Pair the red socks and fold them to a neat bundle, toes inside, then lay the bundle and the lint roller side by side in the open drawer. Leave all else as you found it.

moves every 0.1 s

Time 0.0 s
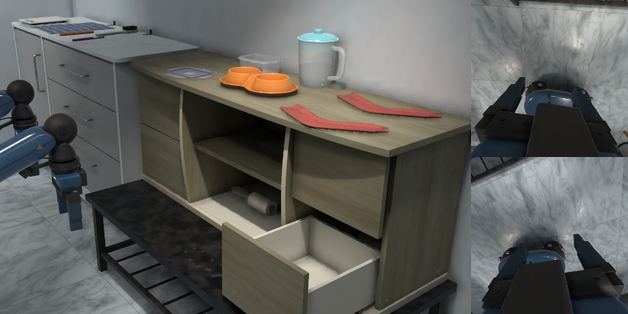C521 R399662557500600500550500413094e331626522 L347662639500600500550500413094e275627611

hold
R500498500 L500498500
R500495500e500495500 L500495500e500496500
R500491500e500490500 L500491500e500490500
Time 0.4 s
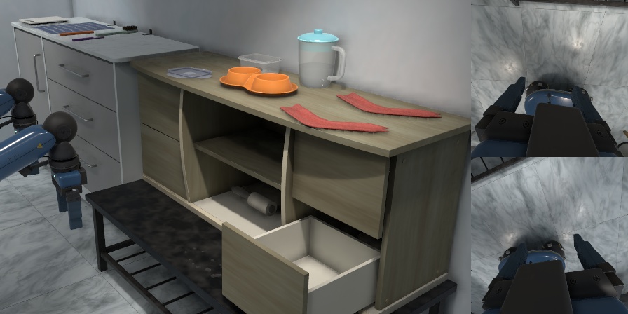C521 R399660557500600500550500413094e331625522 L347660639500600500550500413094e276626611

R500487500e500486500 L500487500e500486500
R500483500e500483500 L500483500e500483500
R500478500e500480500 L500479500e500480500
R500475500e501479500 L500475500e501479500
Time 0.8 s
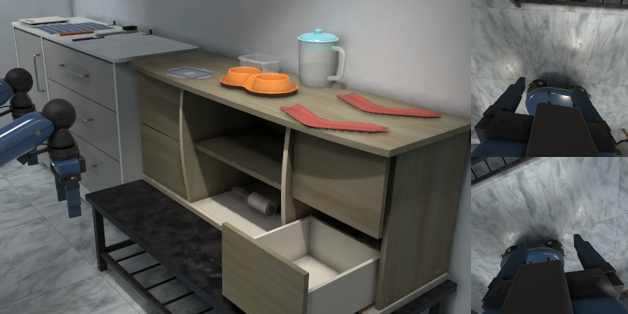C521 R399652557500600500550500413094e331618522 L347652639500600500550500413094e276619611

R500475500e501479501 L499474499e501479500
R500477500e501479500 L500476500e501479500
R499479500e500479500 L500479500e500479500
R499480500e499480500 L500480500e500479500
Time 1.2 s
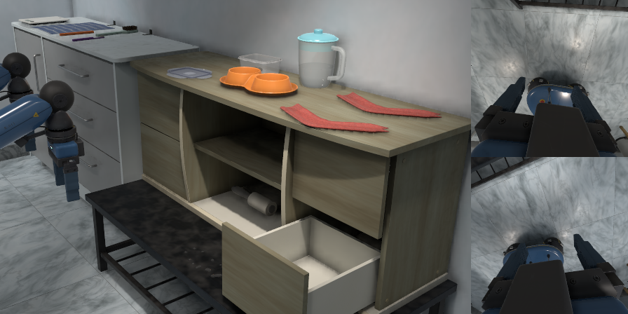C521 R399642557500600500550500413094e331608522 L347641639500600500550500413094e276609611

R500480500e500480500 L500480500e500480500
R500480500e500480500 L500481500e500480500
R500480500e500480500 L500480500e500480500
R500480500e500480500 L500480500e500480500
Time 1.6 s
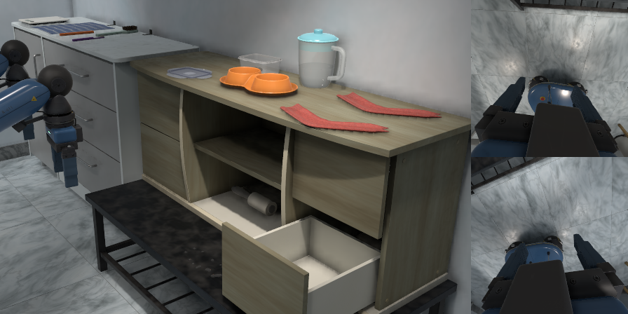C521 R399633557500600500550500413094e331599522 L347633639500600500550500413094e276600611

R500479500e500480500 L500479500e500480500
R500480500e500480500 L500480500e500480500
R500481500e499480500 L500481500e499480500
R499480500e499480500 L500480500e500480500
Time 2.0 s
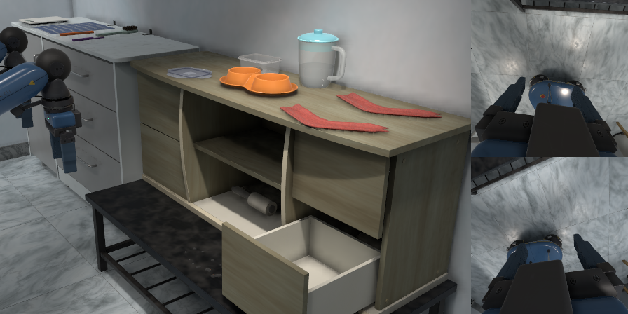C521 R399624557500600500550500413094e331590522 L347624639500600500550500413094e276592611

R499480500e499480500 L500480500e500480500
R500480500e500480500 L500480500e500480500
R500479500e500480500 L500479500e500480500
R500479500e500480500 L499479500e500480500
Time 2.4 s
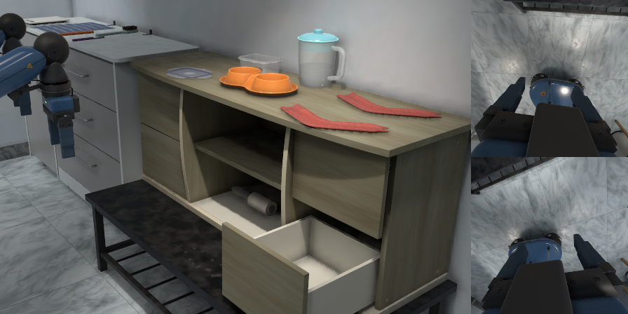C521 R399615557500600500550500413094e331582522 L347615639500600500550500413094e276583611

R500480500e500480500 L500480500e500480500
R500481500e500480500 L500481499e500480500
R500480500e500480500 L500480499e500480500
R500480499e500480500 L500480500e500480500
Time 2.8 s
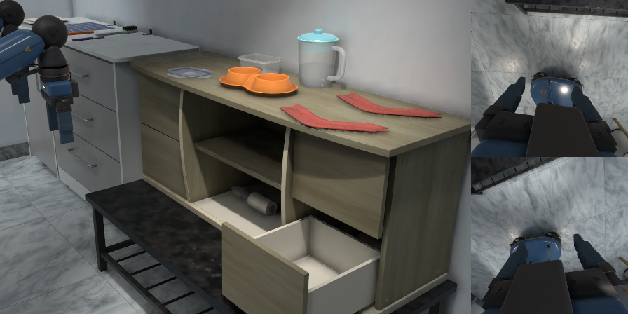C521 R399606557500600500550500413094e331573522 L347606638500600500550500413094e276574611

R500480500e500480500 L500480500e500480500
R500480500e500480500 L500479500e500480500
R500480500e500480500 L499480500e499480500
R500483500e499480499 L500484500e499480500
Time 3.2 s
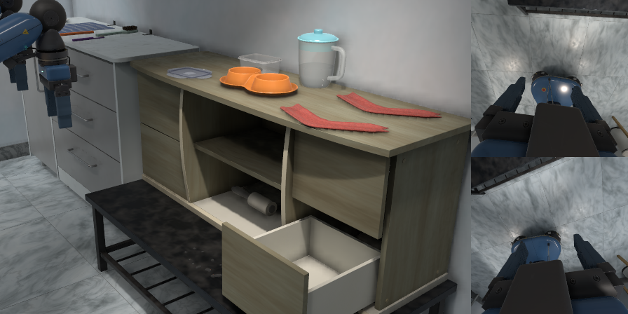C521 R399597557500600500550500413094e331564522 L347597638500600500550500413094e276565611

R499488500e498483499 L500488500e498483499
R499493500e499490499 L500492500e499489500
R500497500
hold
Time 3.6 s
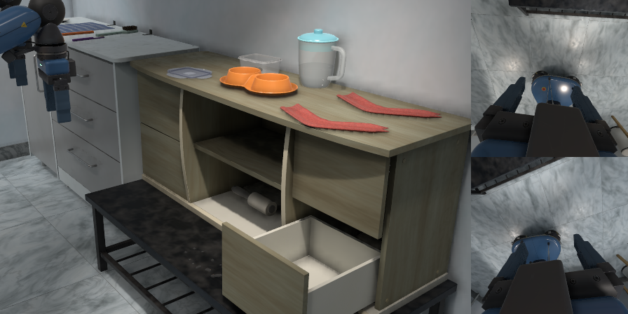C521 R399595557500600500550500413094e331559522 L347595638500600500550500413094e276560611

hold
hold
hold
hold
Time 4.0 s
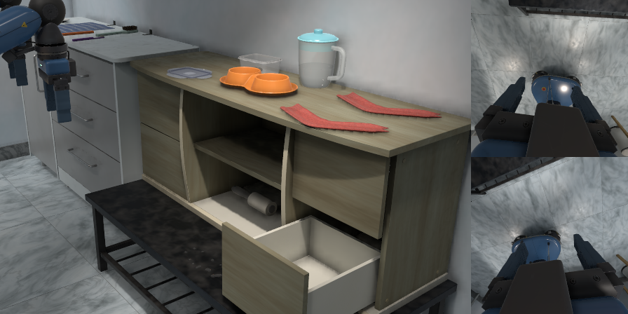C521 R399595557500600500550500413094e331559522 L347595639500600500550500413094e276560611

B502498503
R500499500 B505494508
L500500500 B510489514
B514485519
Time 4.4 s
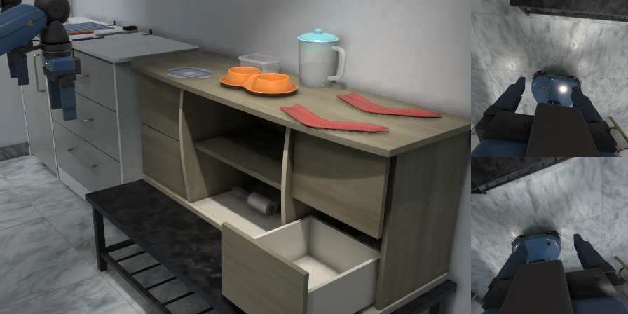C521 R402594560500600500553500415094e334559522 L347595640500600500552500415094e277560610

B517481524
B520477530
B524474535
B528471539
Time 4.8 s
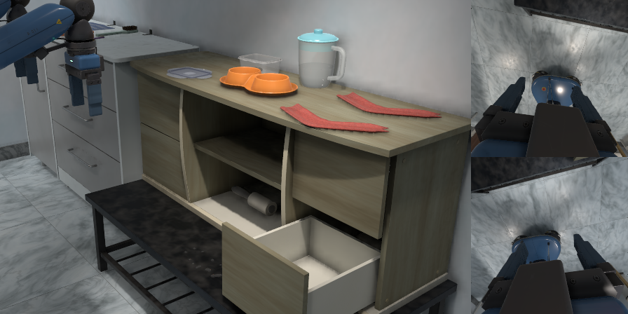C521 R414594570500600500561500420094e349559525 L352595644500600500560500420094e284560608

B530469542
B532466546
B535464549
B537462551
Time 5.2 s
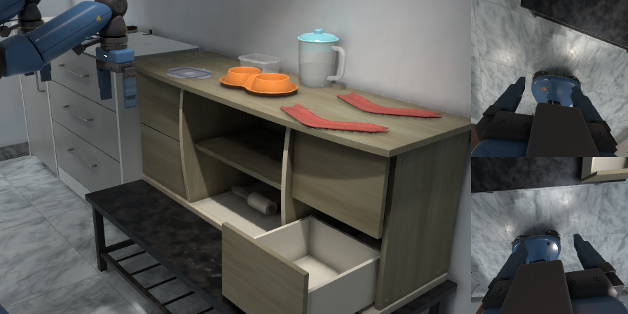C521 R429595586500600500571500430094e370559533 L357595651500600500571500430094e295560605

B538461553
B539460555
B539460555
B539460555
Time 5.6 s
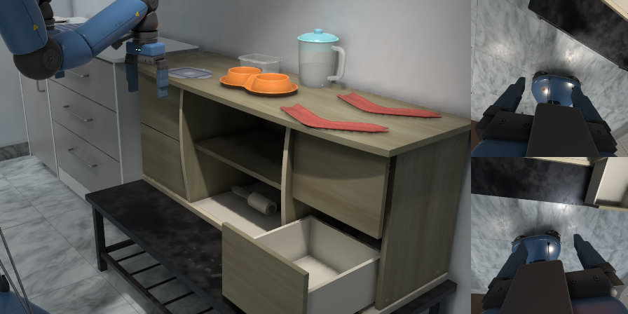C521 R444595608500600500582500443094e395559545 L362595659500600500582500443094e308560604

B539460555
B539460555
B537461553
B535463550
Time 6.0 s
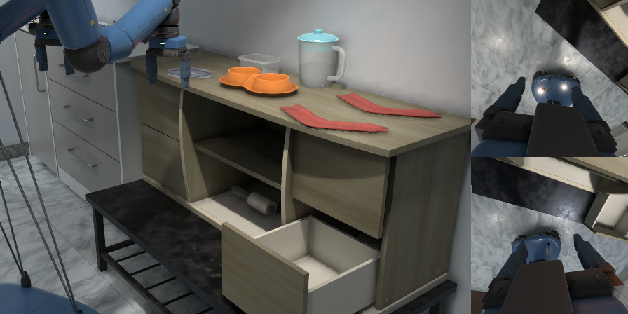C521 R455595632500600500591500458094e417559562 L365595669500600500590500457094e321560605

B534465547
B532468545
B529470541
B525473536
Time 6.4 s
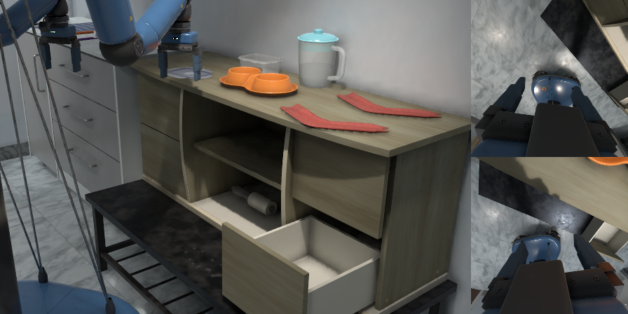C521 R460595653500600500595500470094e432559579 L367595677500600500595500470094e332560608

B522476532
B519479528
B515483523
B511487517
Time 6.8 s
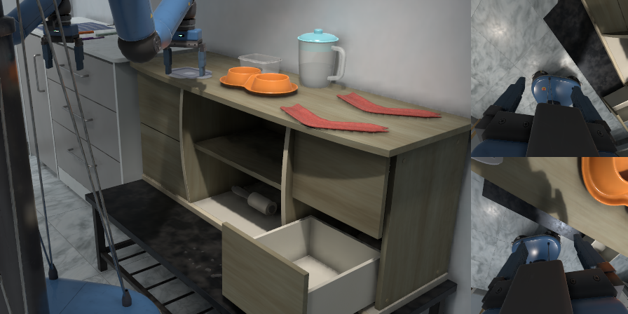C521 R462595665500600500598500478094e441559590 L367595682500600500597500478094e338560611

B507492511
L499499499 B504496505
hold
hold
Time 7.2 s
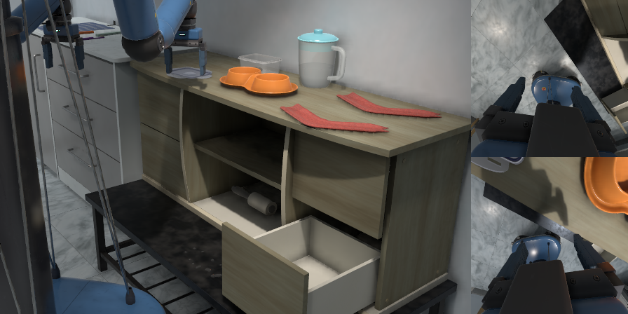C521 R462595667500600500598500479094e443559593 L367595683500600500598500479094e340560611

hold
hold
hold
R509498503506501497496
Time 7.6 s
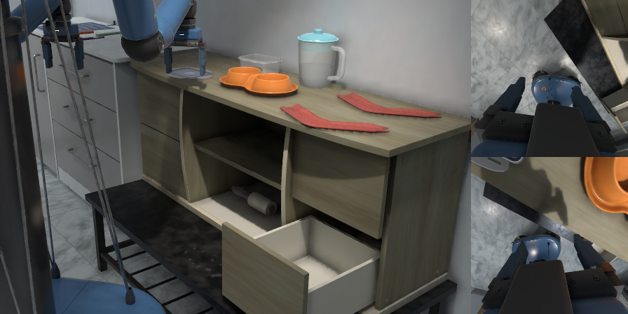C521 R462595667501600501598500479094e443559593 L367595683500600500598500479094e340560611

R519495505514503494488
R530492507524505491500
R538488509532506488486
R542486509536506486500
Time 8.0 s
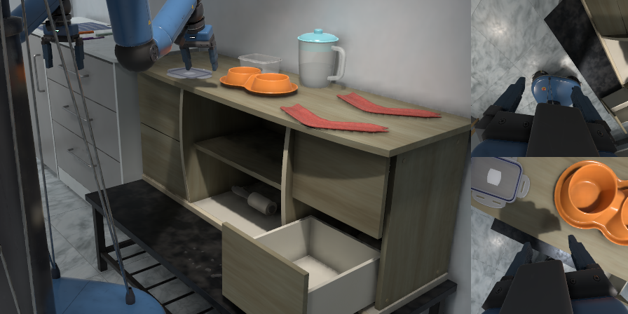C521 R477591671517591539595495470073e441562580 L367595683500600500598500479094e340560611

R544485506536506487494
R546485499528507491500
R547488493518509496497
R548492489507513502500
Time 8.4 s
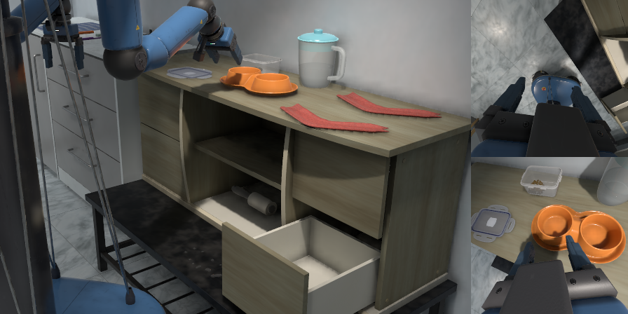C521 R497585670532570564590498457064e437564566 L367595682500600500598500479094e340560611

R548495485498515506496
R549495482493516508500
R549495480492517508496
R549495479493517507500
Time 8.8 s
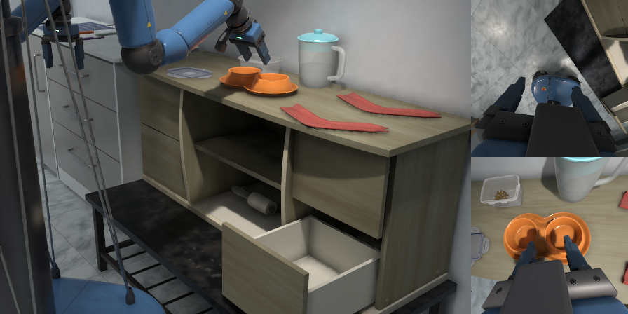C521 R519583662537579549577504436056e445563575 L367595683500600500598500479094e340560611

R549495479493517506497
R550495478492518506500
R550495477492518505496
R549495477493518504500
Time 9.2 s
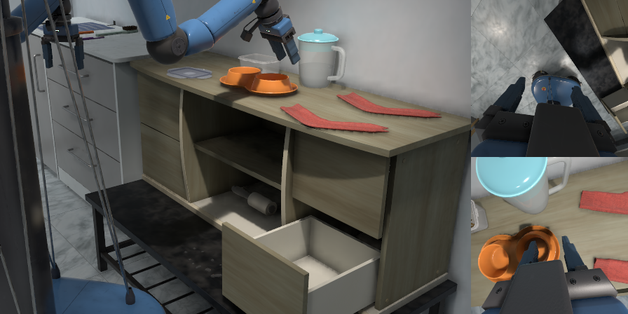C521 R541581652540587529557501418050e459559584 L367595683500600500598500479094e340560611

R549495477494519504497
R548494478494518503500
R544494480494516502500
R532496485496512501500
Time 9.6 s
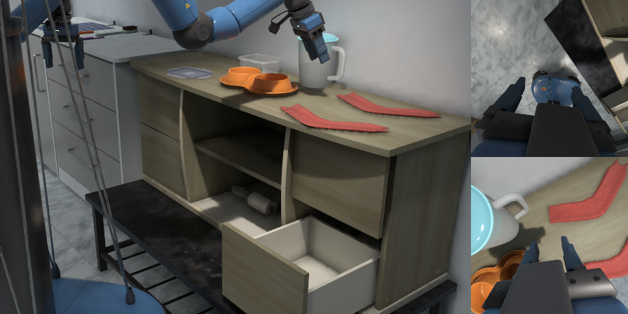C521 R561579643541590511534496406047e473551591 L367595683500600500598500479094e340560611

R519497491498508500500
R508498496499504500500
hold
R500499499
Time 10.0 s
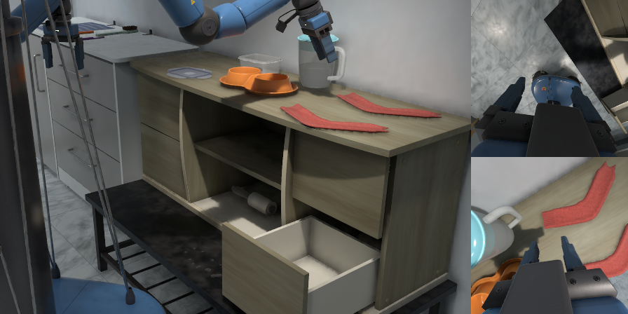C521 R564578641542591508529495404047e477549592 L367595683500600500598500479094e340560611

hold
R500500500
hold
R502503501
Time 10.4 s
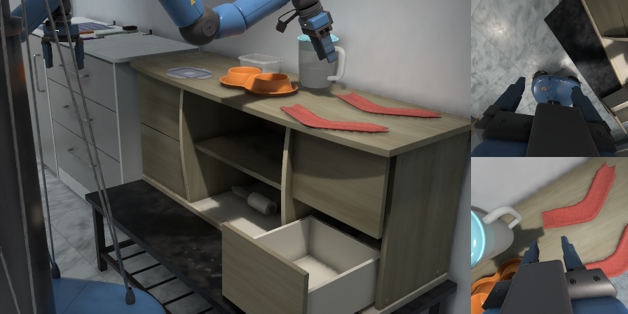C521 R564579641542591508529495405047e477549592 L367595683500600500598500479094e340560611

R507510503
R513519505500500499500
R520529507
R524535509501499498500
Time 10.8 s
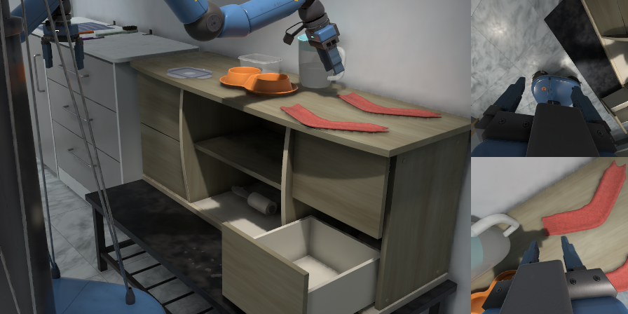C521 R572589644543590508529494405047e480546594 L367595683500600500598500479094e340560611

R526536509
R522533508501500498500
R518528506
R512521504
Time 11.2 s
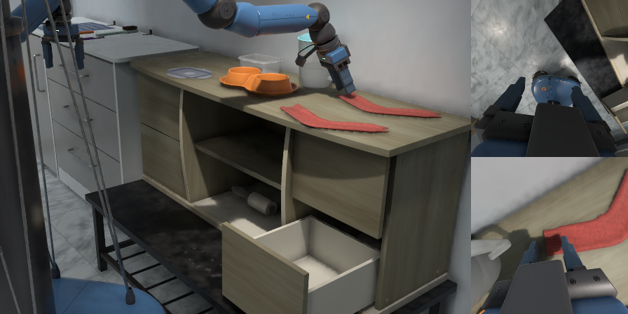C521 R581603647544589509529495405047e487539598 L367595683500600500598500479094e340560611

R506513502
R502508500
R501505500
hold
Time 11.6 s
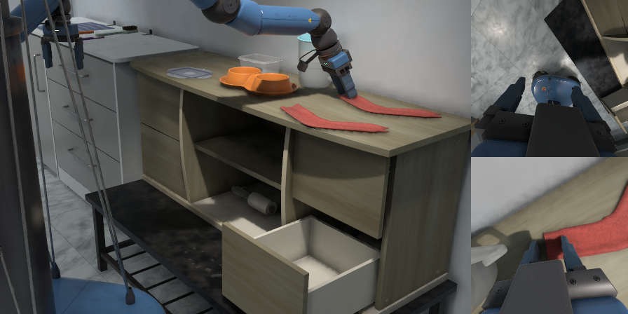C521 R581605647545589509530495405046e490536599 L366595682500600500598500479094e340560611

hold
hold
R501504500
hold
